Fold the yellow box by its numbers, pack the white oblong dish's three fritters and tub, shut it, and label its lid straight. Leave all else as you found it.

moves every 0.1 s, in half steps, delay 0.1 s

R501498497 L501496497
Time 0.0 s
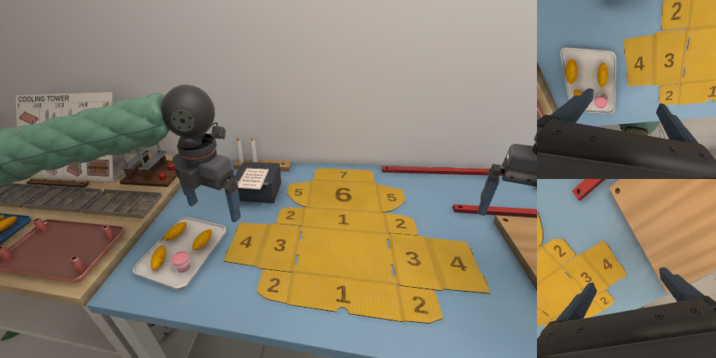C533 R601593345500600500585500448110e627553222 L460594370500600500585500448110e336557357

R501494497 L501492497
R499486498e497494512 L499484498e509490505
R499472498e497480512 L499474498e509478505
R500460496e497470512 L500462496e509466505
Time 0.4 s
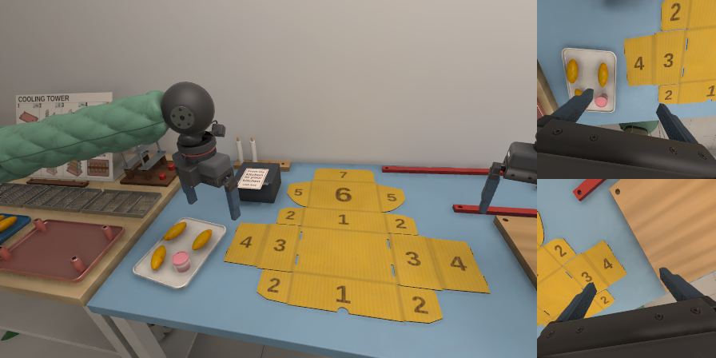C533 R601590346500600500585500448110e627550222 L460591370500600500585500448110e336554357

R500454496e497466512 L500452496e511462506
R501446497e495460513 L501442497e511458506
R501450497e495462513 L501450497e511460506
R501456497e497466512 L501456497e511464506
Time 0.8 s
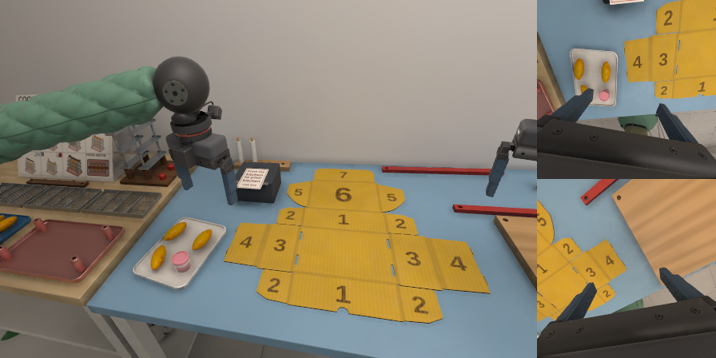C533 R601579345500600500585500448110e627540222 L460581370500600500585500448110e336545357

R499458498e497466512 L501458497e511464506
R499456498e497466512 L501456497e511462506
R498454496e497464512 L500454496e509460505
R500454496e497464512 L500454496e509460505
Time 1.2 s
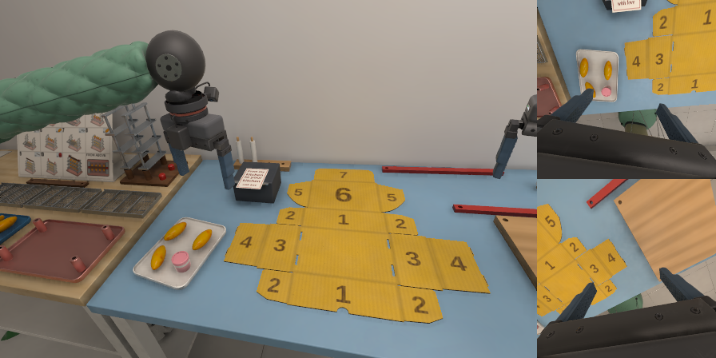C533 R601571346500600500585500448110e627532222 L460572370500600500585500448110e336536357

R501454497e497464512 L499454498e511460506
R501458497e497464514 L499456498e511460506
R501454497e495462513 L501454497e511458506
R501458497e495466513 L501458497e511462506
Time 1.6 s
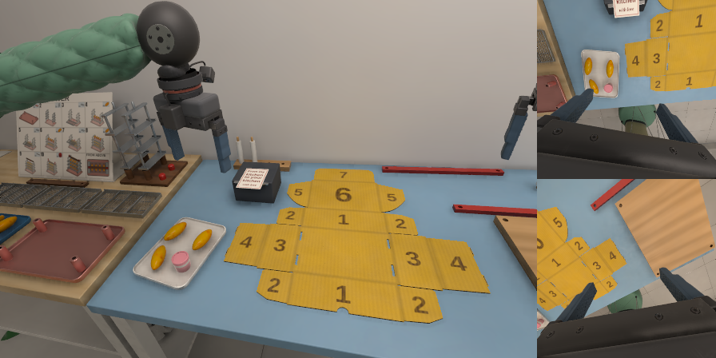C533 R601561346500600500585500448110e627522222 L460562370500600500585500448110e336526357

R500464496e497472514 L500462496e511470506
R499460498e497468514 L500458496e511464506
R499454498e496462515 L501454497e511458506
R500456496e495464513 L501456497e511460506
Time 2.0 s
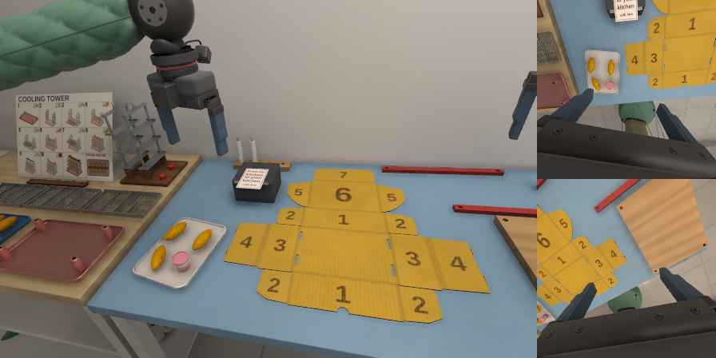C533 R601553346500600500585500448110e627514222 L460554370500600500585500448110e336518357

R500464496e497470512 L500464496e511468506
R501476497e497478514 L500476496e509474507
hold
hold
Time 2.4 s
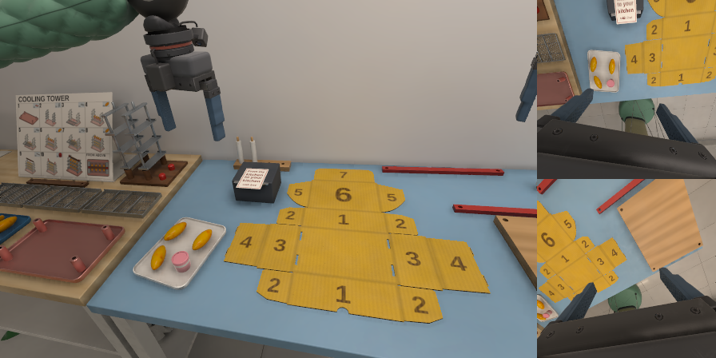C533 R601547346500600500585500448110e627507222 L460549369500600500585500448110e336512357

hold
hold
hold
B500500501
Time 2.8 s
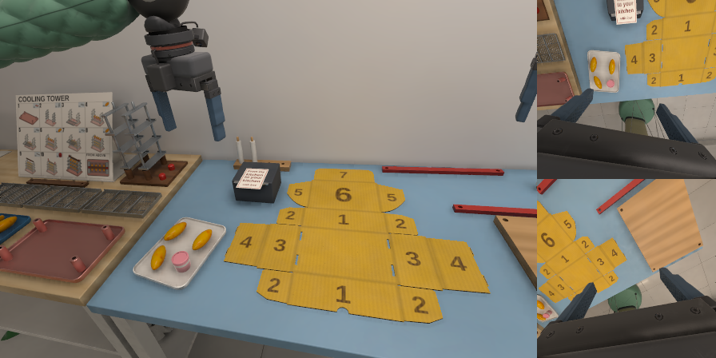C533 R601548346500600500585500448110e627508222 L460549370500600500585500448110e336512357

R500496496 B500500511
B500500527
B500500543
B500500555
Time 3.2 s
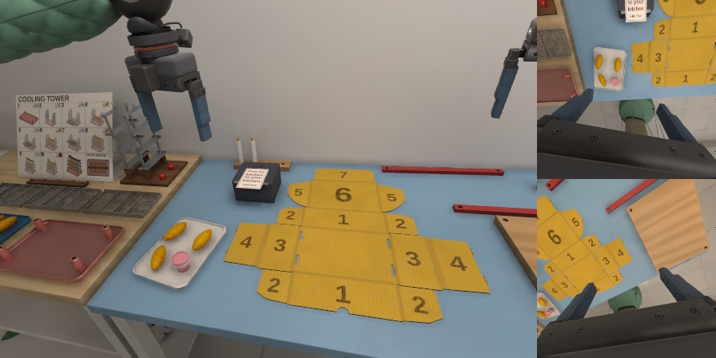C533 R590548357500600500589500454110e625508236 L448549370500600500589500454110e324512349

B500500559
B500500554
B500500541
B500500524
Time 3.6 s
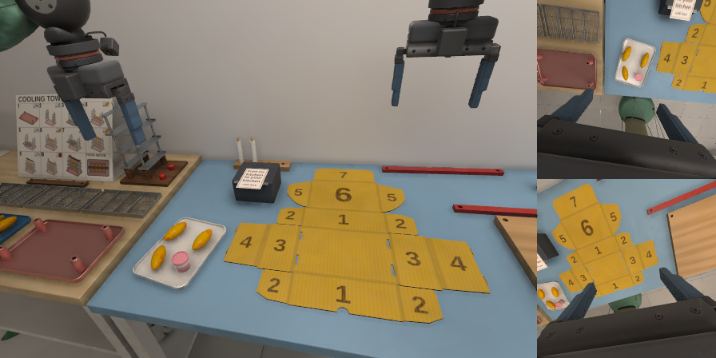C533 R561547378501600500595499469110e616508264 L419549369500600500595500469110e301512329

hold
hold
hold
hold
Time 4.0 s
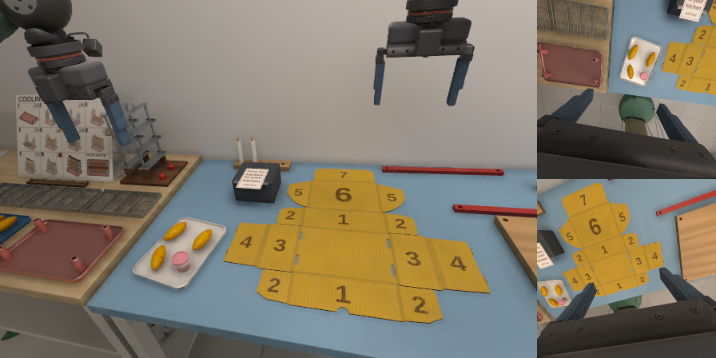C533 R560548380500600500595500470110e615508266 L417549369500600500595500470110e299512327

hold
hold
hold
hold
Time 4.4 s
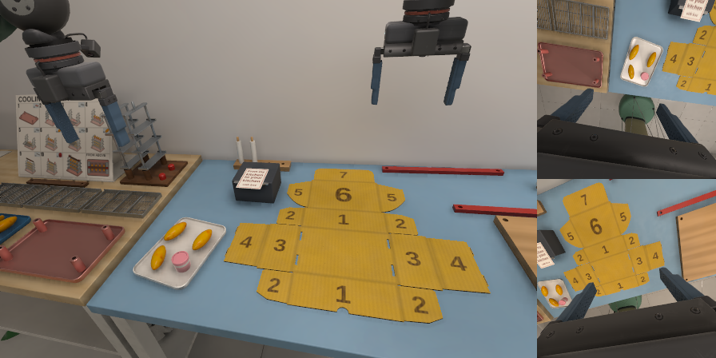C533 R559548380500600500595500470110e615508266 L416549369500600500595500470110e299512327

R506524499501480502470 L557522495499498494460
R508550503501462502500 L609546495497498488460
R511566506499454503500 L634558497495498489460e590520572
R511564506500454504500 L631556496497498488460e594516566
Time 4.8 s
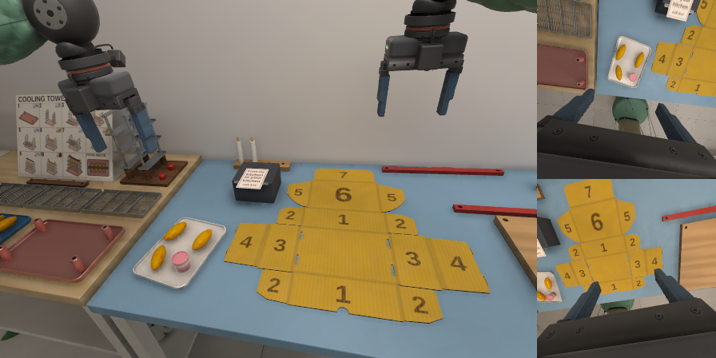C533 R560557381499600499600501493080e615513267 L435557369506600498596494471085e311514336

R508560503502454504500 L628554493498498486460e593522560
R506556499501454502500 L627554491497498484460e592532556
R504556500501454502500 L628554493497496484460e600538555
R506556504502456504500 L626552494496496486473e600542551
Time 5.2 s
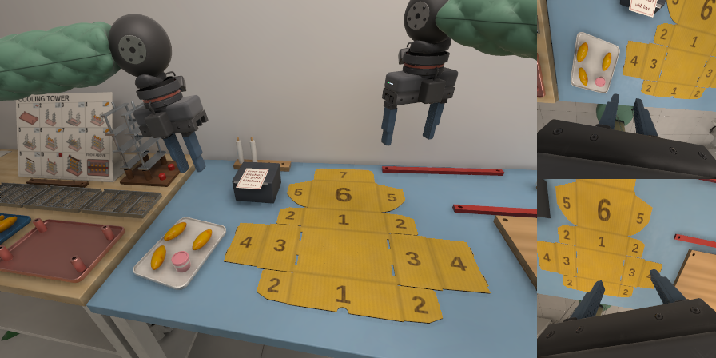C533 R562570382497600499596503527080e616520267 L462570368516599496595483474006e329519348

R509562505502454504500 L630556494496498486500e607542548
R509560505501454502500e491534515 L631556496498498486500e607544541
R506562504501452502500e487532521 L631558496497496484500e607548537
R506556504501454502500 L628554495497496484500
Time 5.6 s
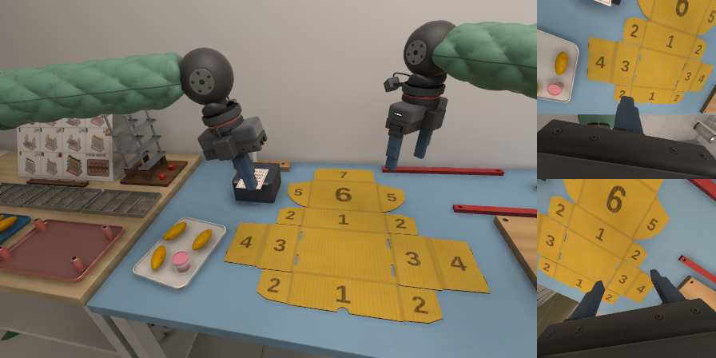C533 R564584384495600498581505559080e616526267 L490582368526596493593473476000e351527357

R505562502501454502500 L626556494498498486500
R504560505502454504500 L627554496498498486500
R506566504501456502500 L623556497498496486500e608558513
R506570504501458502500 L618560495496496486500e605556507
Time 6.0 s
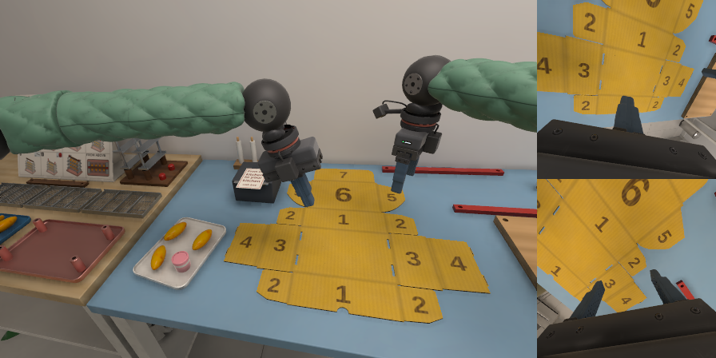C533 R566599385494600496556506583080e615533268 L518595368535593492591464479000e373538361

R502570504501468502500 L590568496497498488500e585562501
R500568500500478500500 L558578497501500491500e557564495
R497566499 L528584499e536560493
R497558499 L506578499e523554492
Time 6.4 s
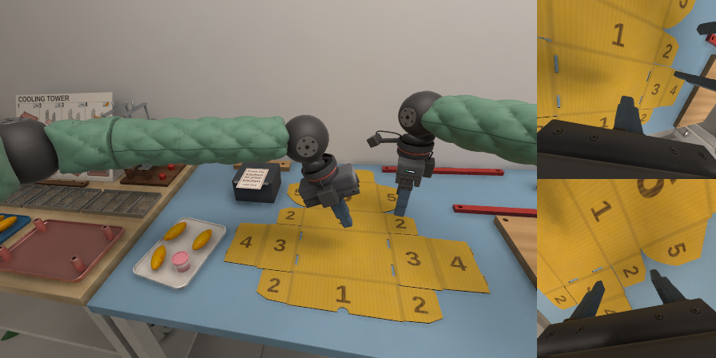C533 R567615385494600495540507591080e614540270 L533612367540591491589459479000e385548361

R497536499 L497550499499498498500e513538494
L497514499
hold
R498496496
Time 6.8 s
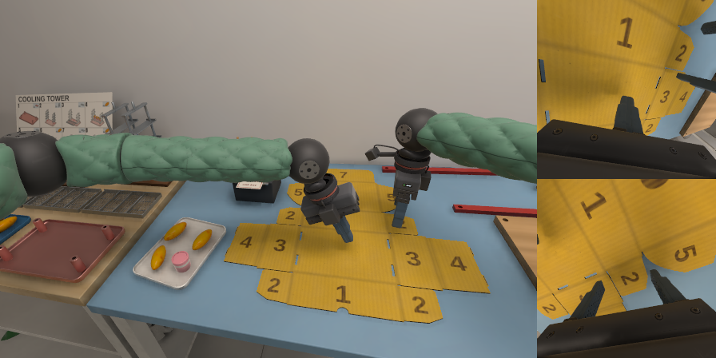C533 R567620385494600495540507591080e613543270 L533619367541591491589458480000e385552360

hold
hold
R496496500 L496496500
R494494501 L494494501
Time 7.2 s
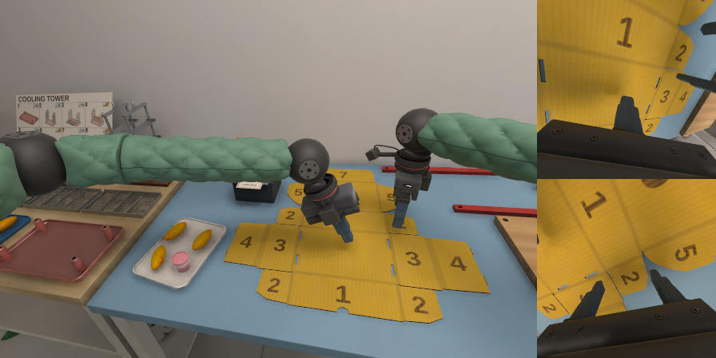C533 R567620385494600495540507591080e613543270 L533619367541591491589458480000e385552360

hold
L497494497
hold
hold
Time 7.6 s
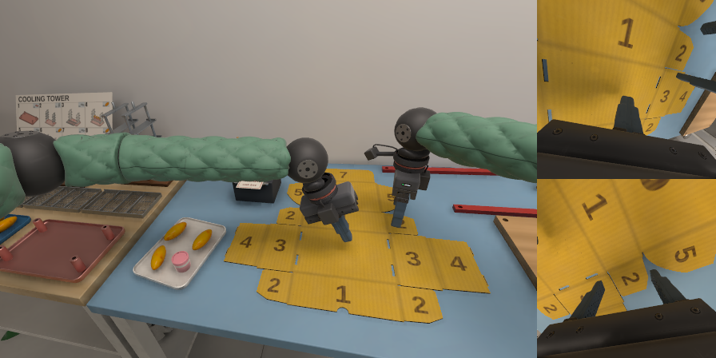C533 R566620386494600495540507591080e613543270 L532619367541591491588458480000e384552360

R497512499500498500500 L496520500
R497526497e484520518 L495542498
R497528499e485520515 L495546498
R498518501e487514514 L497538499
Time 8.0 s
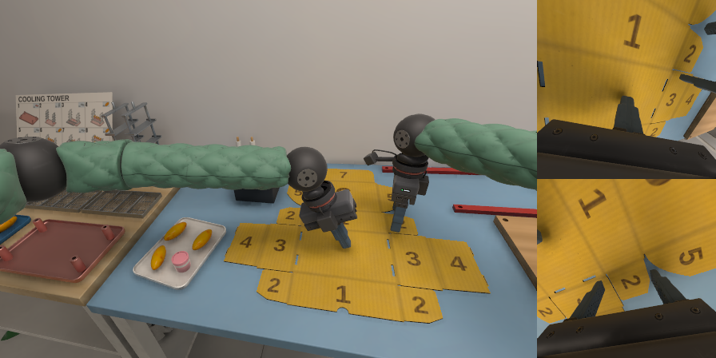C533 R566625386494600495540507592080e612545271 L532626367541591491588458480000e385556359

R497514497 L497532497
R497508499 L497532497
R498508496 L497534497
R497504493
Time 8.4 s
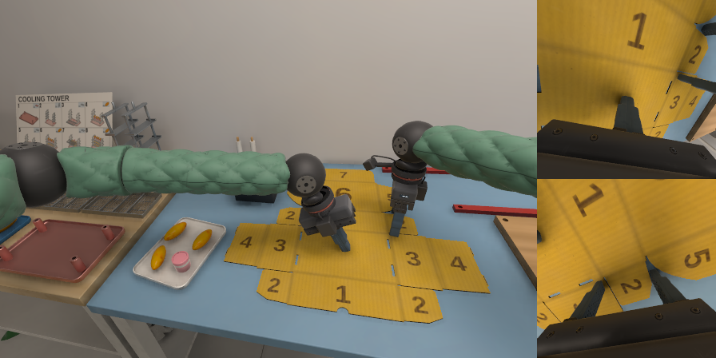C533 R566627385494600495540506592081e612546271 L532627367542590491588457480000e384557359

R497502488
R496502485497500499500
R496500486492500486500
R495498489485498474500
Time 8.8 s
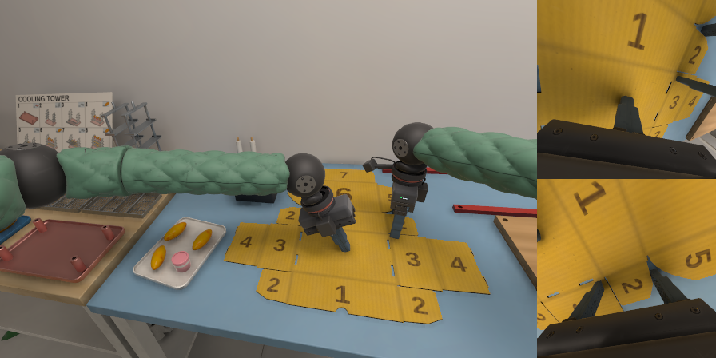C533 R566627384499600495539505592082e612545271 L532627367542590490588457480000e384558359

R492496492481498467500
R495496493481494467500
R499496492485482474500e465482541
R502494490489472485500e480484524
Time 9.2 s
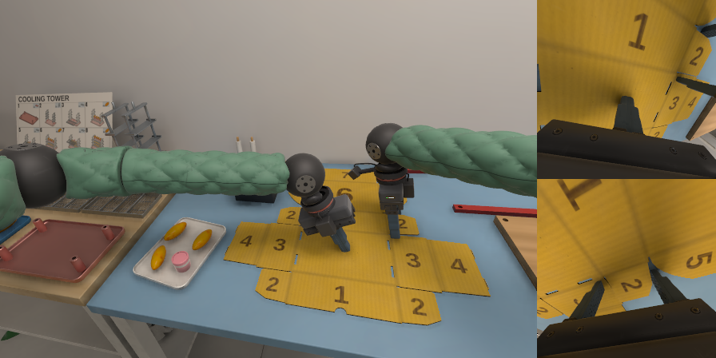C533 R567626383524596486535505594081e605540280 L532627367542590490588457480000e385557359

R504486489495472498500
R502476490500478511500
R499470487502490521500
R493470483502500525500
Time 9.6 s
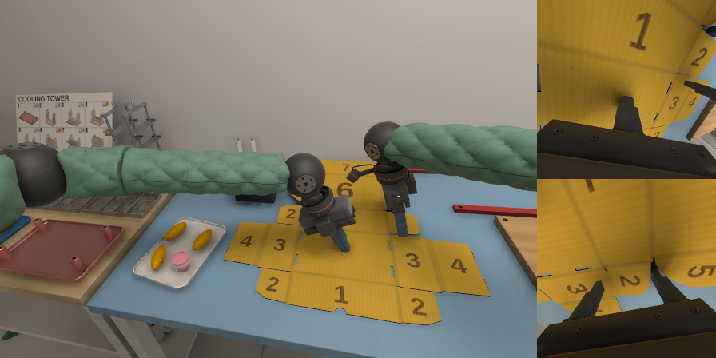C533 R568623383521597490521505598082e609538277 L532627367542590490588457480000e384557359

R491470480501504523500
R491470478502506521500
R487474475506508513500
R486478471507508506500
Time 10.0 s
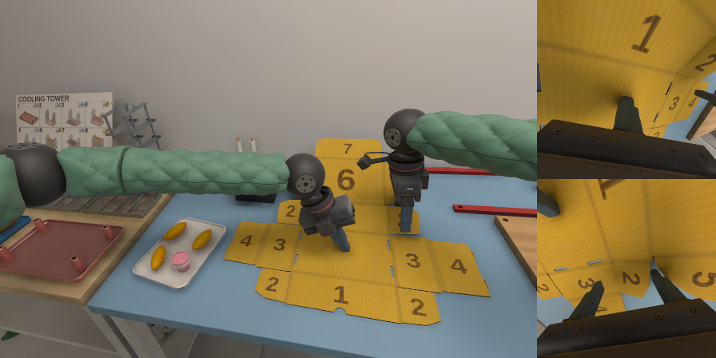C533 R567617380507600494525504597082e614538269 L532627367542590490588457480000e384557359

R487484469509506501500
R485488465512504497500
R486494462515502496500e520496470
R486500462515500496500
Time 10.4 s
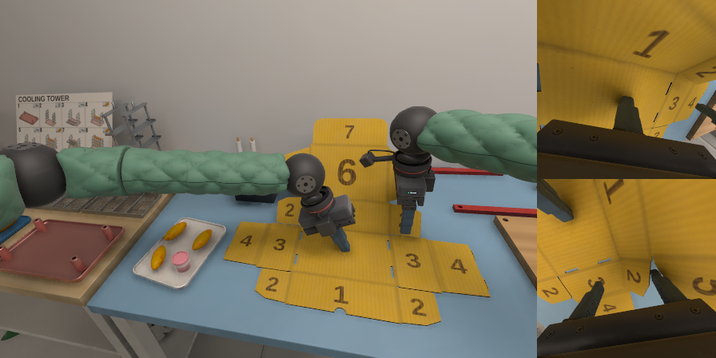C533 R565613374509599507529490595082e620536261 L532627367542590490588457480000e384557359

R487506464515498494500
R486510467515498494500
R488512472514498496500
R491508478514498496500
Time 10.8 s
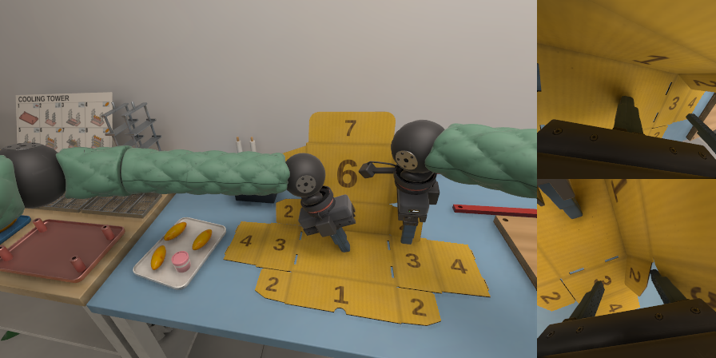C533 R563613368514597522528475593081e624537253 L532627367542590490588457480000e385557359

R494482487509498496500
R497458497506498498500
R496460502
R497484499500500500500
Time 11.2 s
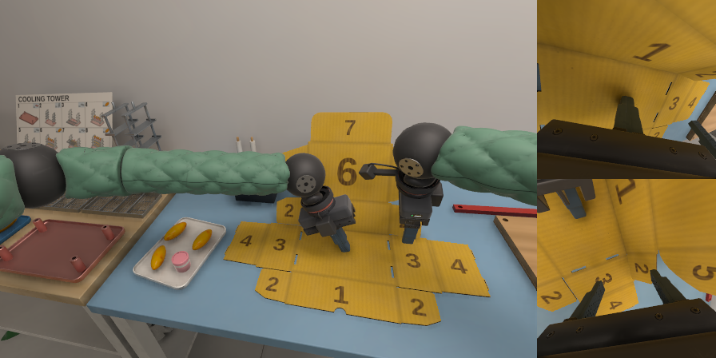C533 R563608367515595528527469591080e626535250 L532627367542590490588457480000e385557359

hold
hold
hold
R482494464496494511515e509500481
R468492426490490522500e522500454
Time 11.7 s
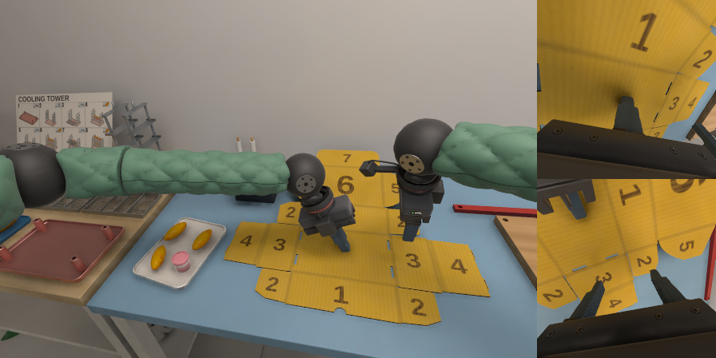C533 R562608367514595527527470592080e627535248 L532627367542590490588457480000e385557359

R463496409487492525500e522504449
R461504408487498521500e515512459
R460518413485506511500e509514475
R460534417483512501500e503512492
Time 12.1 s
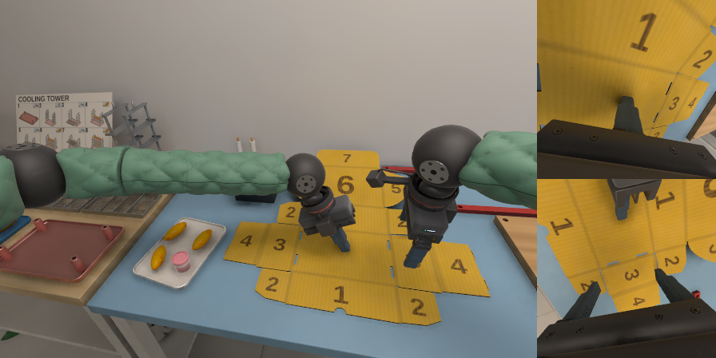C533 R555608348498598519527482595095e631536238 L532627367542590490588457480000e384557359

R460544426482514494500e496514511 L497532497
R466546441484514494500
R477550466489510494500
R485552489495504493500 L498532496
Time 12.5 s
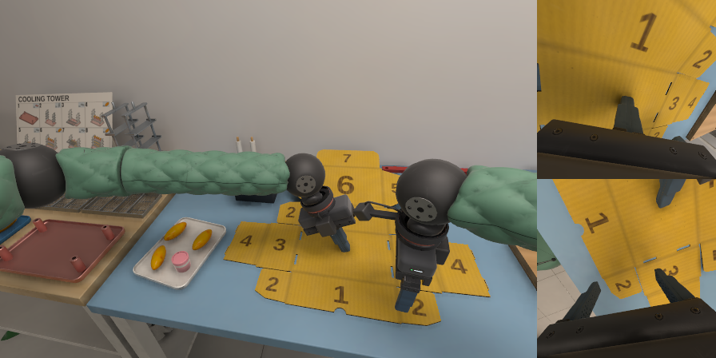C533 R547618333503600507536492593095e630539240 L532627367542590490588457480000e384558359

R493540499498500494500
R496526500
R497514499
R500510500
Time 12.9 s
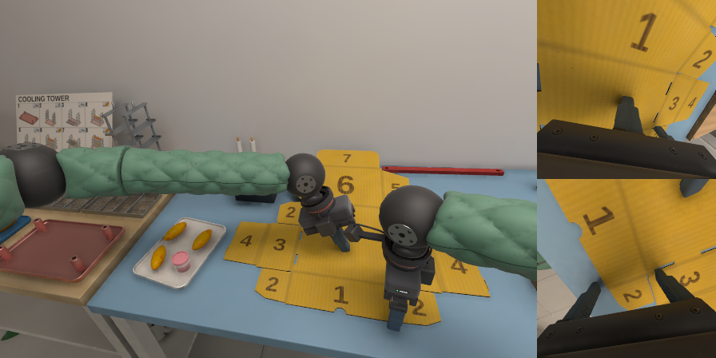C533 R546626333506600505537493593095e629542242 L532627367542590491588457480000e385557359

R501504506
R502504510
R504504514
R504504515503502501500
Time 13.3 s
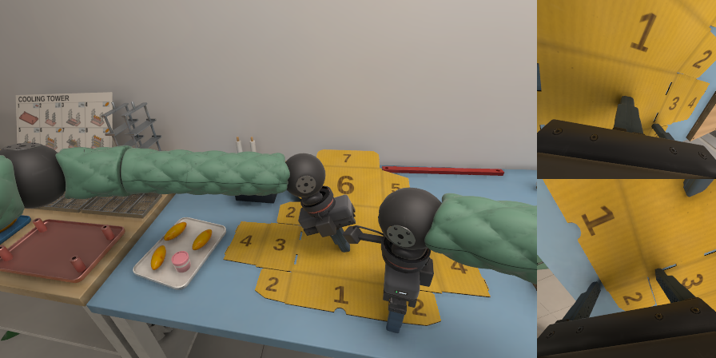C533 R546627333505600504536494593096e628543243 L532627367542590491588457480000e385558359

R503502512510500513500
R501500506515498526500e520506450
R502498504519498533500
R500496504518494532500
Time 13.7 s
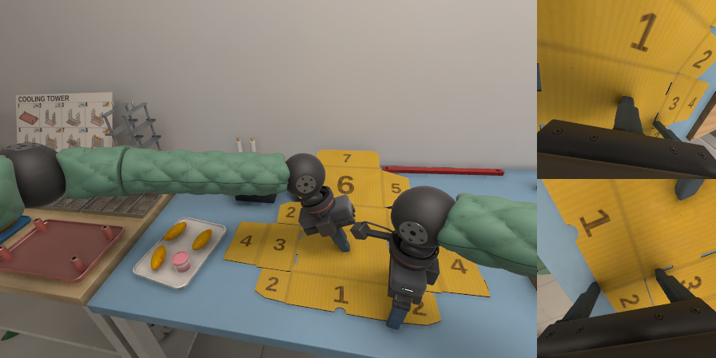C533 R547627335491599509537495593096e632544235 L532627367542590491588457480000e385557359

R494496507515482526500
R491494508512472517500
R491482508508474508500
R493468509507482501500
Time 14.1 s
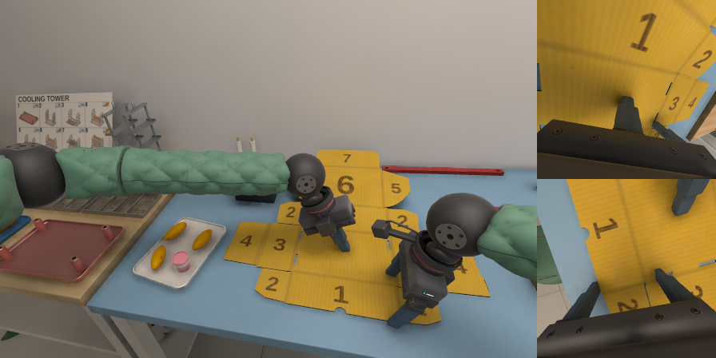C533 R545626335472595513524494597096e633546229 L532627367542590491588457480000e384558359

R501456513508496499500
R505452517510504498500
R509448527512506497500
R511442537515506496500e501478506
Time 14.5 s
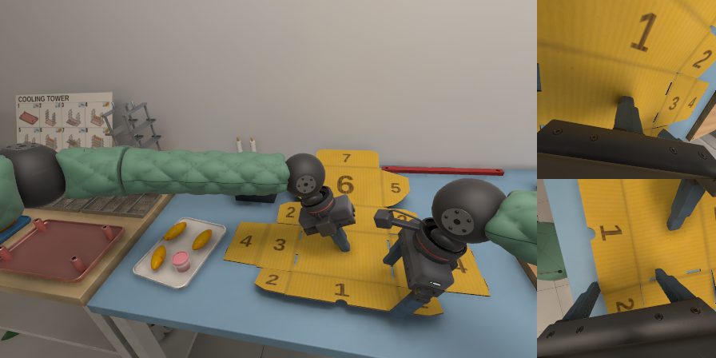C533 R545618337472595516522490597097e634543228 L532627367542590491588457480000e384558359

R513444551519504494500
R513454562518500497500
R511474567510500502500
R508492569499500507500
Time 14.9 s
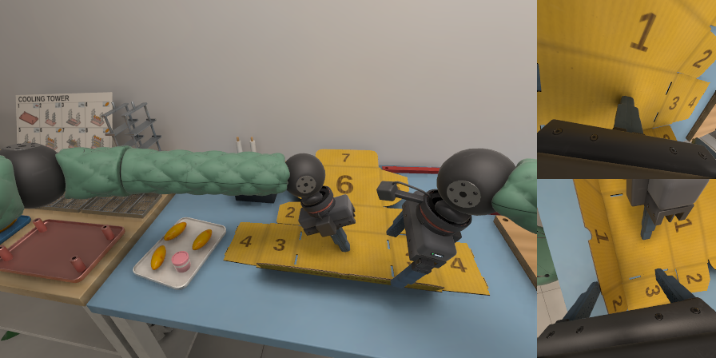C533 R548608348474593526523479595096e633540232 L532627367542590491588457480000e384558359

R503510564489500509500
R500524561483500512500
R501534552482500510500e470520567
R500536541484500509500e471520560
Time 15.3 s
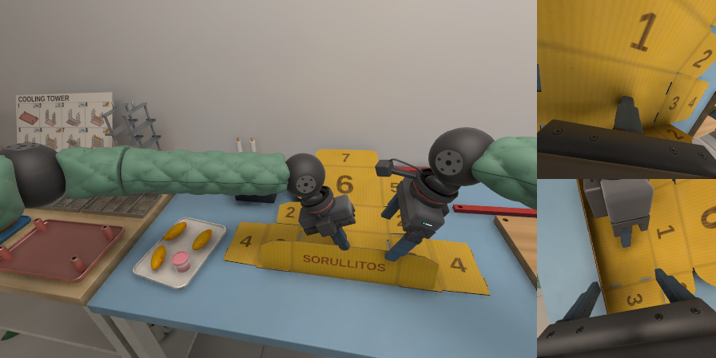C533 R550611361467593517524491597095e628543244 L532627367542590491588457480000e384557359

R499528529490500507500e479518542
R499512509494500502500
R498474475
R499442446501502502500
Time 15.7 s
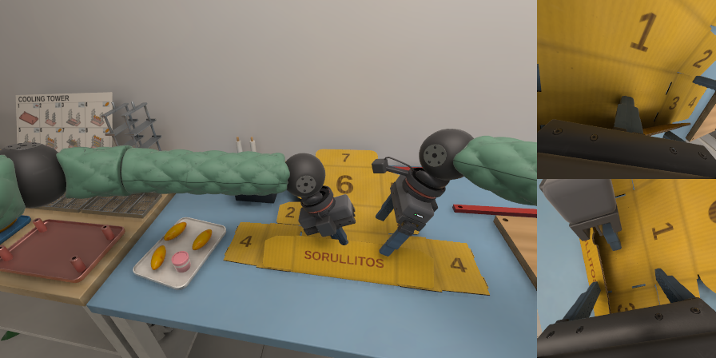C533 R550615365463593508523500597095e627544247 L532627367542590491588457480000e384557359

R509426429502500504500
R518430429502500506500
R512458456e516486461
R502484484
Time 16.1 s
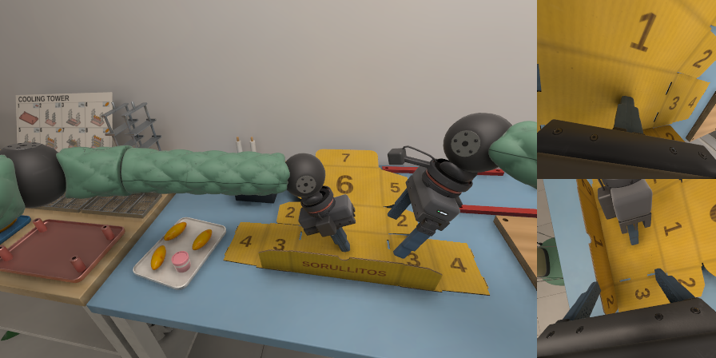C533 R552602351461591510524499597095e632539234 L532627367542590491588457480000e384557359

hold
hold
hold
hold
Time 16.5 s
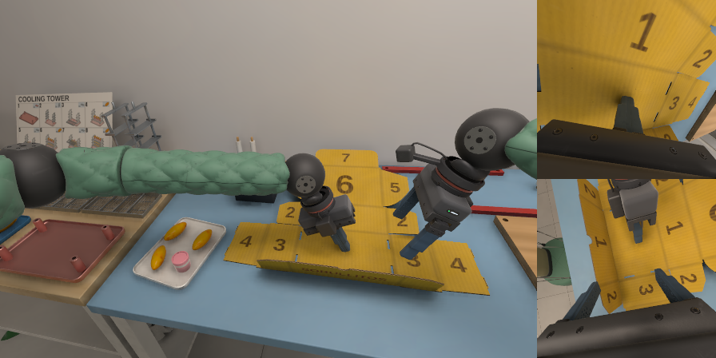C533 R552601351461591510524500597095e632539234 L532627367542590491588457480000e384557359

hold
R499498498
hold
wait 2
R509502485489522505460
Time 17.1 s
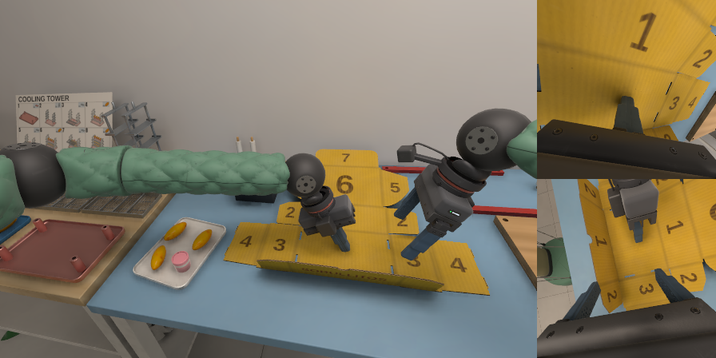C533 R552601350461591510524500597095e632539234 L532627367542590491588457480000e384557359

R519506472478544509460
R524506466474552511460
R523506466474550511460e508498473
R523508466472552512460e509494470
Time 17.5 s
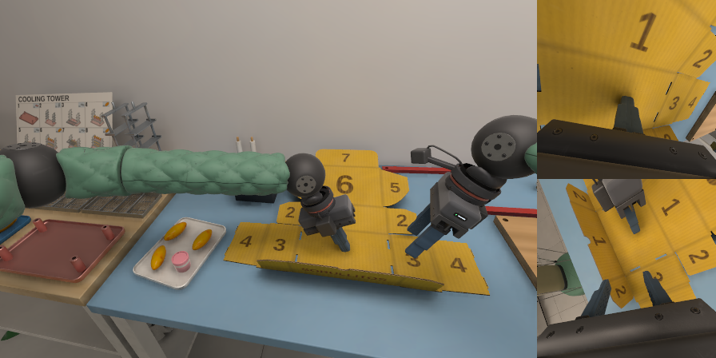C533 R557603345457590509551516584039e635539226 L532627367542590491588457480000e384557359

R521508467472552512471
R521508467474552511500
R522506469474550511500
R523506468474550511500
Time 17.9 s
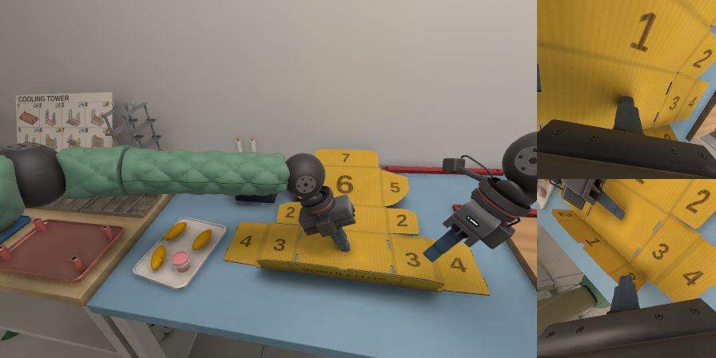C533 R562605338453588508577536553000e637538217 L532627367542590491588457480000e384558359

R522508469474550511500
R522508469474550511500
R522510469474550511500e504496470
R522520469473552514500e505498465
